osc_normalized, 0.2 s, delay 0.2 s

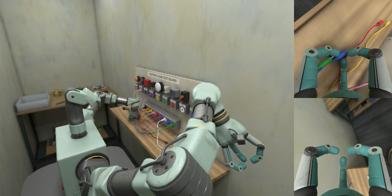R 444 -475 284, 30 -51 -81, -41 70 -59, 22, tips 0 -19 133, 16 9 133, -16 10 132. L 513 569 8, 10 58 -81, 13 80 59, 21, tips 0 19 133, 16 -8 132, -16 -7 132. Base. Camera -13 -690 640, 45 84 -31, 87 -49 -4

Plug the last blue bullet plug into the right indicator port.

[0.000, 0.000, 0.000, 0.000, 0.000, 0.000, 0.69, 0.000, 0.000, 0.000, 0.000, 0.000, 0.000, 0.000, 0.000, 0.000, 0.017, -0.026, 0.008, -0.001, 0.001, -0.120, 0.64, 0.000, 0.000, 0.000, -0.005, -0.009, -0.003, 0.000, 0.000, 0.000, 0.000, 0.000, 0.000]
